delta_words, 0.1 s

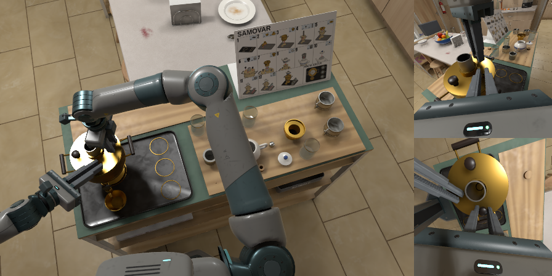R -321 1062 458, 1 100 0, 11 0 99, 24. L -363 1066 386, 56 43 71, 79 0 -62, 11. Base. Camera 1294, 0 91 41, 100 0 0

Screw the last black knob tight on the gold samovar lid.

R right 0 cw 37 close 6 L down 2 tipaway 0 close 11 B500500500
